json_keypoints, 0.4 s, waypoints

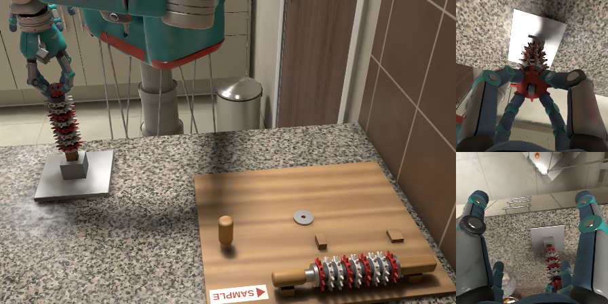R 350 60 1178, 0 0 -100, 0 100 0, 126, tips 0 -73 123, 72 0 123, 0 72 123, -72 0 123. L 449 272 1120, -5 -2 -100, 93 35 -5, 33, tips 0 23 122, 23 0 122, 0 -24 122, -24 0 122. Base. Camera 801 1115 1568, -57 -57 -59, -70 71 0
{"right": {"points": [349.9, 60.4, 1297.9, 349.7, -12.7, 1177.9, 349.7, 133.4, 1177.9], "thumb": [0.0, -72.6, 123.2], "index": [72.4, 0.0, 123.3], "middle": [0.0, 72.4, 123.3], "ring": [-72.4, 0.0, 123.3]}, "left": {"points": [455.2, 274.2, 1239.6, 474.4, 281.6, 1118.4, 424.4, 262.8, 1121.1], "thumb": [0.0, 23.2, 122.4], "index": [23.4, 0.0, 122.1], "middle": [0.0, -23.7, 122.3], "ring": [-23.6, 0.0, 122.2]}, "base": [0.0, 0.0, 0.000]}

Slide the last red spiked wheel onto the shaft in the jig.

{"right": {"points": [349.7, 60.2, 1298.0, 349.5, -12.8, 1178.0, 349.5, 133.3, 1178.1]}, "left": {"points": [454.7, 274.1, 1238.3, 467.2, 279.0, 1117.4, 430.7, 265.3, 1119.4], "thumb": [0.0, 11.1, 117.5], "index": [6.4, 1.0, 115.1], "middle": [1.0, -5.7, 114.3], "ring": [-7.6, 1.0, 115.2]}, "base": [0.1, 0.2, 0.000]}
